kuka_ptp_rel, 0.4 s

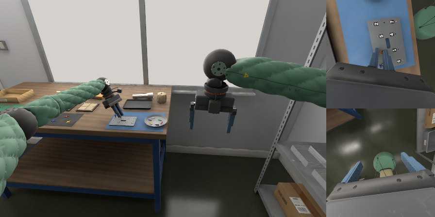R joints 96 36 -81 118 -81 99 -98, 640 -49 230, 0 0 -100, 0 -100 0, 110. L joints 81 42 -82 50 113 -91 -98, 975 448 30, -14 -48 -87, -96 27 0, 13. Torso joints 616. Camera 156 19 551, 86 17 -47, 19 -98 0

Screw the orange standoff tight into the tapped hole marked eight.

R: PTP_REL {A1 -0.04, A2 0.19, A3 0.05, A4 -0.06, A5 0.04, A6 0.00, A7 -0.20}
L: PTP_REL {A1 3.94, A2 9.61, A3 -9.37, A4 18.20, A5 -1.45, A6 26.63, A7 44.02}
SET_torso({t1 -0.8})
